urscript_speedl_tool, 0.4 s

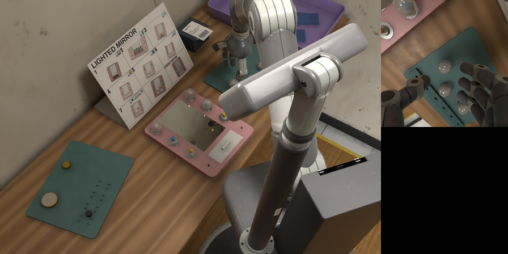R 172 1148 1101, 0 100 1, -24 -1 97, 51, tips 0 -38 176, 30 36 178, 0 36 178, -30 37 178. Base. Camera 1270, 0 81 58, 100 0 0

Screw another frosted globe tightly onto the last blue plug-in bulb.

speedl(in_tool([0.000, 0.000, 0.033, 0.02, 0.03, 0.00]), a=5)
rq_move(168)
set_thumb([0.000, 0.000, 0.000])
set_index([0.000, 0.000, 0.000])
set_middle([0.000, 0.000, 0.000])
set_ring([0.000, 0.000, 0.000])
set_base([0.000, 0.000, 0.000])
